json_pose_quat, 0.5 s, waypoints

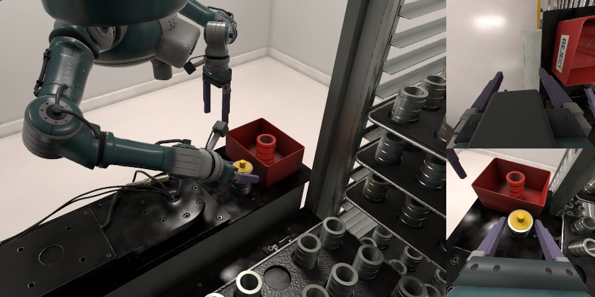R 346 -209 142, 41 66 -63, 85 -52 0, 64. L 242 12 153, 0 -11 -99, 70 -71 7, 80. Camera 405 -831 701, -13 78 -62, 99 17 0
{"right": {"position": [0.346, -0.209, 0.142], "rotation": [0.210, -0.788, -0.441, -0.376], "gripper": 0.064}, "left": {"position": [0.242, 0.012, 0.153], "rotation": [0.049, 0.924, 0.380, -0.021], "gripper": 0.080}}

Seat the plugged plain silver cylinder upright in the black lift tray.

{"right": {"position": [0.346, -0.208, 0.142], "gripper": 0.010}}
